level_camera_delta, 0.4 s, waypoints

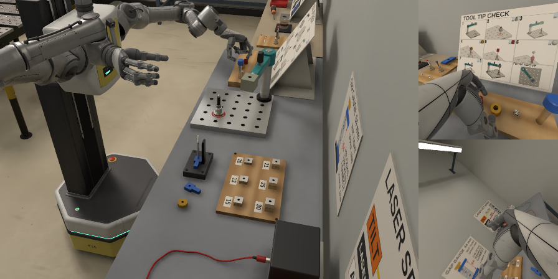R -133 433 919, 99 3 -11, -11 -8 -99, 104, tips 9 -10 133, 25 112 135, 7 113 135, -11 113 131. L 144 710 1552, 19 87 -46, -92 0 -39, 31, tips 14 -18 123, 17 -83 124, 7 -47 80, -11 -43 71. Base. Camera 1621, 0 60 80, 100 0 0

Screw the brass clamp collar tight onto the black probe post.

R500500500 L506525486500499500495t501498499i500507499m500500500r500500500 B500500500
